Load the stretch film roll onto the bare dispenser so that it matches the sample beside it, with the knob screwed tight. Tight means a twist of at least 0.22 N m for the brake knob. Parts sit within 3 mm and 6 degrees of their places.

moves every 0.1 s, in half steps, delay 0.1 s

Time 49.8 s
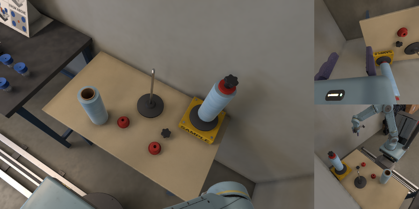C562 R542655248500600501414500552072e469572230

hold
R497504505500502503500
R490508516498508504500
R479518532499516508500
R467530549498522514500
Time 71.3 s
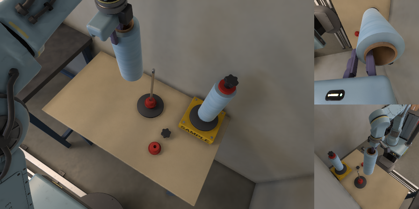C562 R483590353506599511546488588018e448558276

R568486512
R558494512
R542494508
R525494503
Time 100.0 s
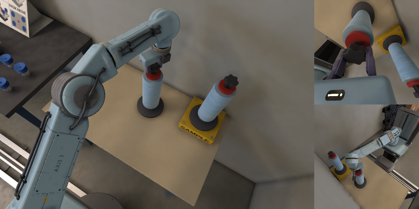C562 R511646370499600501590500543045e458597308

R497498480502612499500
R492496481500614500500
R488496482500616500500
R485496484502616499500
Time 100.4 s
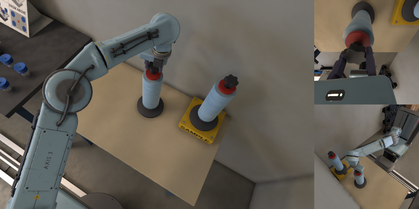C562 R510647365500600501587501450045e449597310

R483496488502608499500
R489496493502564499500
R496496498
hold
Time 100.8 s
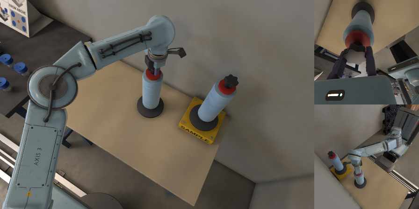C562 R507647363500600501541501409045e443598312

hold
R500500500500500500500
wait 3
R500500500500500500515
R500500500500500500511
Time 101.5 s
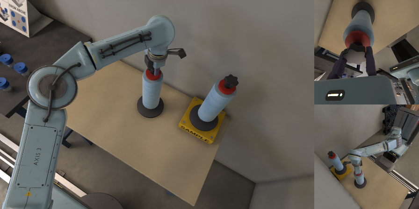C562 R507647363500600501541501409045e443599312

hold
hold
R500500500500498500509
R508498497500482500500
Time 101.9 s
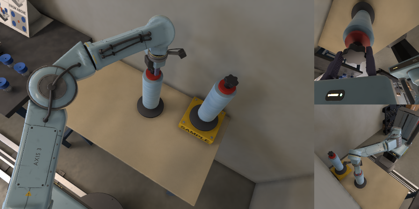C562 R508647363500600501541501409056e443599312

R518498493500462500500
R524500501500430500500
R524502514499404498500
R519502523499390498500
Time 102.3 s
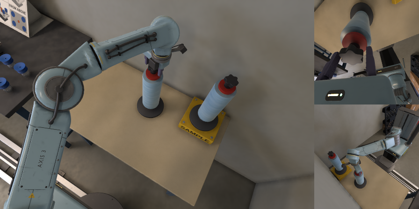C562 R512647363500600501580500440065e450596310

R511502527498390501500
R505500529498390501500
R501500533500388500500
R492500532500390500500
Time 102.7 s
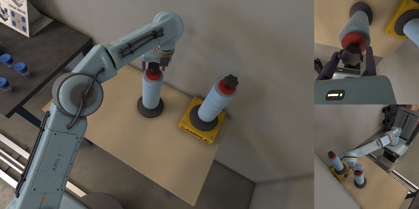C562 R513647369500600501599500511065e458598308

R486500527498390501500
R482500522497390500500
R478500520500390500500
R471500515500388500500
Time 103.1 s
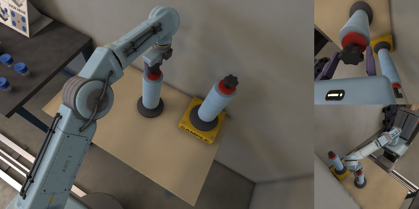C562 R510646374500600501558499581065e463600308

R471500508499388498500
R468500502497390500500e481478495
R471500495497390500500e478470492
R473500488500390500500e479458483
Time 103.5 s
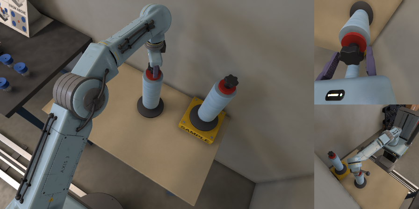C562 R504647376500600501477499597065e460597307

R473500483498390501500
R477500477497388500500
R483500472499390498500
R489498470500390500500
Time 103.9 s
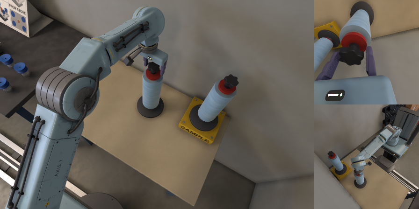C562 R498647372500600501412500547065e457588302

R496498470498390501500
R502500470497392500500
R508500471500394500500
R514500473500394500500
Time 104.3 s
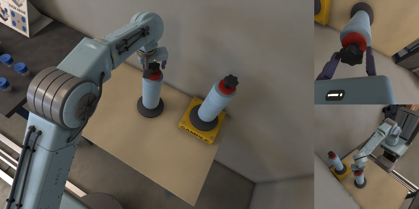C562 R498646365500600501410501456065e461578293

R520500477500396500500
R522500483500398500500
R524500486499398498500
R527500492497398500500
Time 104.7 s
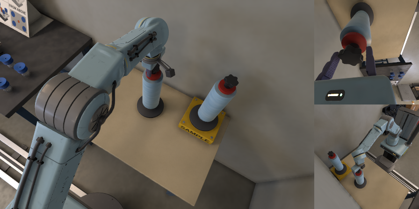C562 R502646361500600501459501409065e467576289

R527500499498402501500
R525500503500410500491
R516500513500430500500
R505500519498454501460
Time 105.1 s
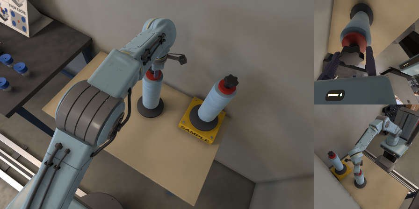C562 R508646361501600501532501405056e475580288

R502502512500478500460
R501500502500494500460
R500500500500500500490
R499500498500500500490
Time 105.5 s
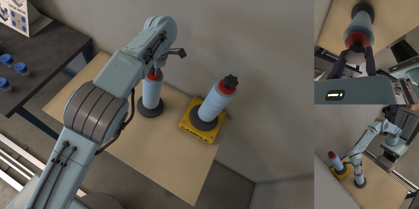C562 R508646363500600501542501409045e475582289

R499500498500500500490
R496500498500514500500
R490500497500550500500
R485500497500584500500
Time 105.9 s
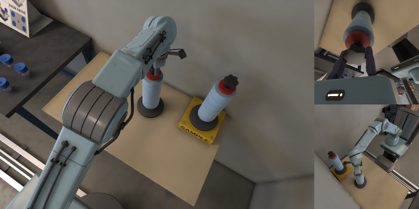C562 R507646363500600501526501404045e474581289

R482500499503598500500
R480500503502602499500e465488510
R482500507502602499500e466494515
R483500511503602500500e468498515
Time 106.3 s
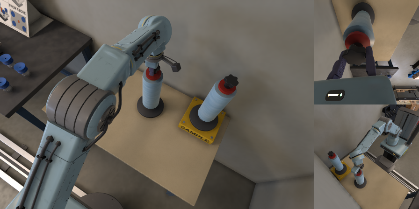C562 R503646363500600500452500412045e467579291

R487500513502602499500
R488500517503606498500
R492498519503606498500
R496498521503610498500
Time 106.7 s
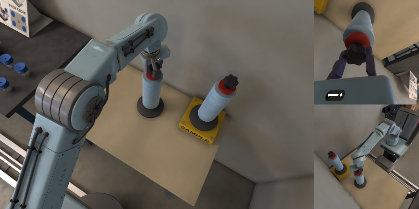C562 R500647366499600500407499463045e463580295

R502498522503610498500
R506498521502612496500
R511498520502614496500
R514498517502612496500
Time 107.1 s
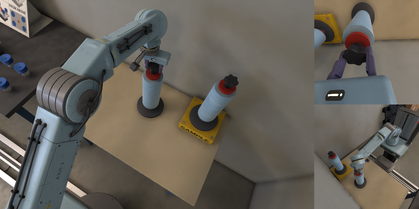C562 R500647370499600501410498545045e459586300

R517498515502614496500
R522498511502614496500
R523498507500612497500
R524498501499612496500
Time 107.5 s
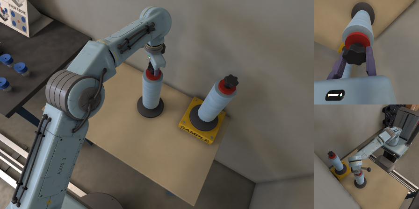C562 R504647373498600501476498597045e459592305

R523498497499610496500
R522496493500610497500
R518496488500612497500
R516496485499612498500
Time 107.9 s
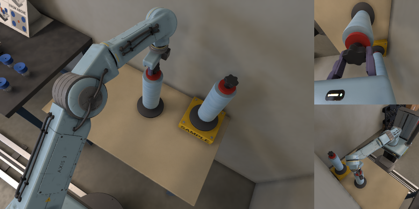C562 R509647373499600502557499582045e460596307

R513496482499612498500e478506507
R509496480499610498500
R504496479499612498500
R500496477499614498500
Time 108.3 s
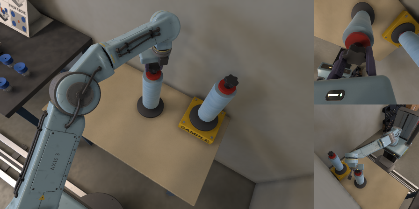C562 R511647368500600501600500500045e454597309

R494496479500614500500
R489496480500618500500
R486496483500620500500
R484496487502604499500
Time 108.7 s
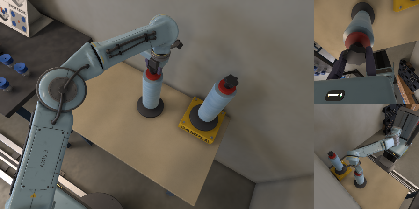C562 R509647364500600501563501422045e446598311

R491494495502556499500
R496494498500518500500
hold
R500494500
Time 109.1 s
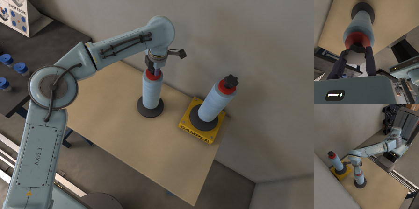C562 R508647363500600501541500409045e444599312

R500494500502500499515
R500494500502500499511
hold
hold
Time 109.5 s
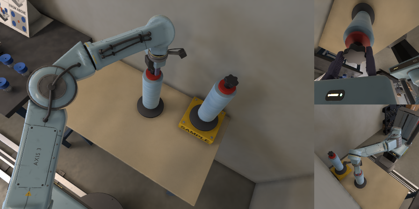C562 R508647363501600501541501409056e443599312

R502502499500494500509
R511502494498476501500
R519502492498452501500
R522504503500422500500
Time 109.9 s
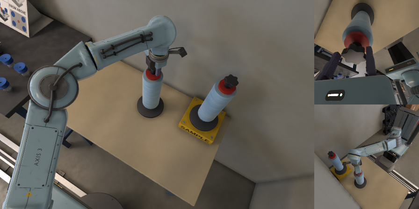C562 R510647362500600501558501418065e446597311

R519504518500400500500
R516502526497390500500
R512502528497388500500
R504500530500388500500
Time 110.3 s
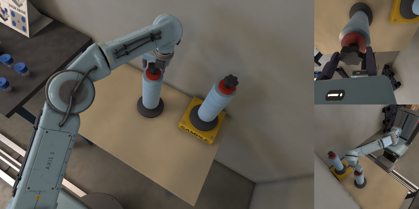C562 R513647367501600501599500485065e456597308

R497500531500390500500
R490500529498390501500
R486502527498388501500
R482500522500392500500e505512503
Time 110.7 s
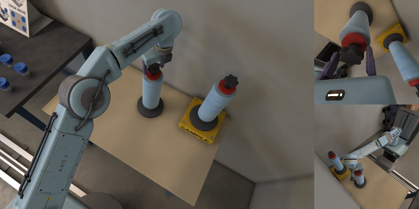C562 R512647372500600501583499555065e461599308

R474498518499390498500e497502505
R470500514497390500500e492492499
R472500507498390501500e488482494
R469500499500390500500
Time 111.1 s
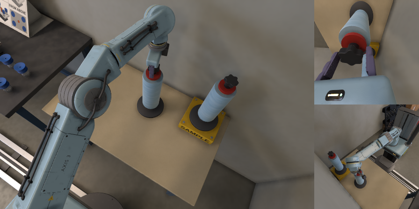C562 R506647376500600501504499600065e461599308

R468500495500388500500
R472498487499390498500
R477500480497390500500
R478498476497392500500
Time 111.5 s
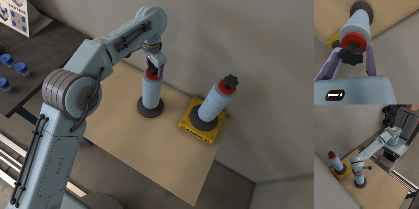C562 R500647374500600501435499576065e458592305

R486500473500390500500
R492500471500390500500
R499500470499390498500
R503500472497392500500
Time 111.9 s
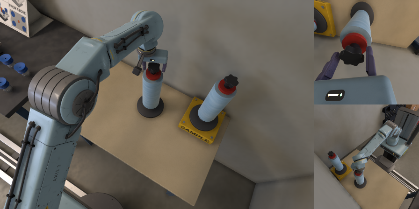C562 R498647367500600501400501491065e459580296

R510500471498390501500
R516498475500392500500
R520500477500394500500
R522500483500398500500
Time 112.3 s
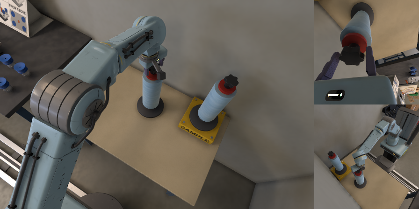C562 R500647362500600501432501427065e464577291

R527500489500402500500e526502487
R526500494497402500500
R524500498497402500491
R521500507500416500500
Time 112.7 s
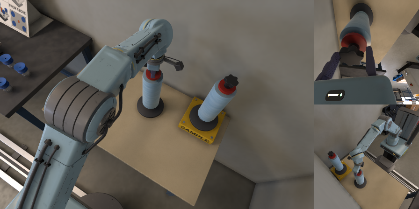C562 R505647360501600501501500400065e470577288

R512500516500438500460
R504500517500464500460
R499500508500486500460
R500500500500498500490
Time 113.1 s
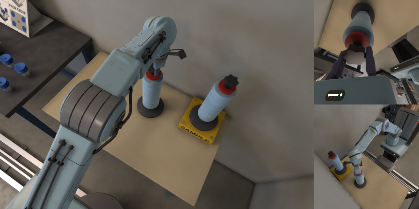C562 R508647363501600501541501409046e474581289

R500500500500502500490
R494500499500526500490
R488500497500566500500
R483500498501592502500
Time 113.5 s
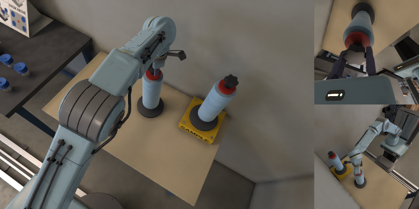C562 R506647362501600501518501402046e472580289

R481500502501600502500
R481500505502604499500
R482500509502604499500
R484500512502604499500
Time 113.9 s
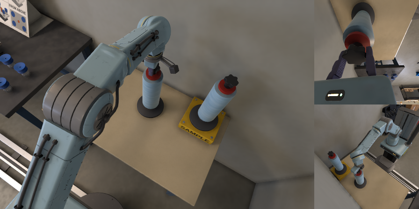C562 R502647363500600500444500417046e466579292

R490500516502606499500
R491500517502606499500
R495500519503608498500
R501500520503610498500
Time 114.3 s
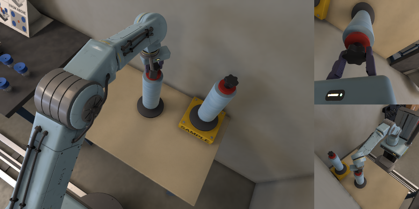C562 R500647367499600501401499483046e461582296

R505500522502612499500
R509500518500612497500
R514498517500612497500
R517498515500612497500
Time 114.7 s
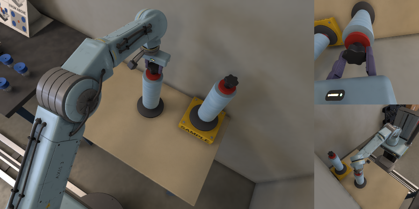C562 R501647371499600501417499555045e459586301

R519498511500612497500
R521498507502612499500
R522498503502610499500e498528517
R523498497502612499500
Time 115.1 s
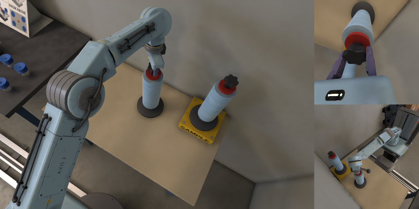C562 R505647374499600501487499599045e459593305

R522498493502612499500
R520498489502612499500
R517498486502612499500
R513498482502610499500
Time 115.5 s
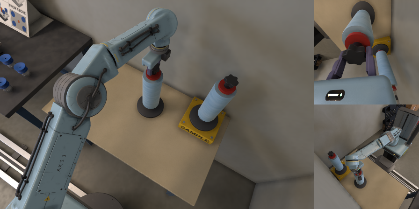C562 R510647372499600501574500567045e459598308

R509498480502612499500
R505498478502612499500
R503498478500612497500
R495498478500612497500e459502512
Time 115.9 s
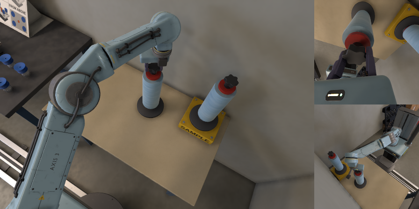C562 R511648367499600501599501489045e454597309

R491496479500614497500
R488496482500618497500
R485496484502616499500
R488496492502582499500
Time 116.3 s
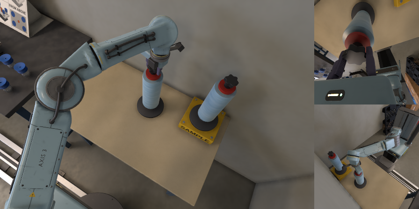C562 R509648364500600501563501422045e447598311

R495496497502534499500
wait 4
R503494500
R503492500
hold
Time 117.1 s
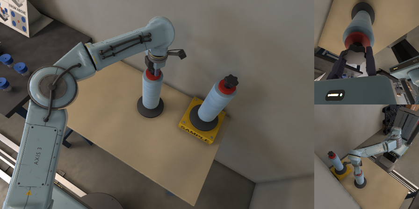C562 R508648363500600501541501409045e443600313

hold
R500500500500500500500
hold
hold
hold
R500500500500500500514
R500500500500500500510
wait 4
R500500500
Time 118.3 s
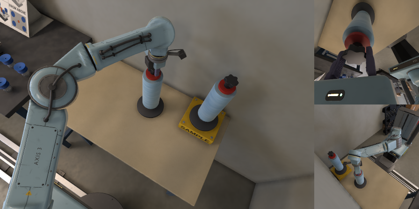C562 R508648363500600501541501409055e443600313

hold
R502498499500496500509
R509496495500480500500
R517494492500460500500
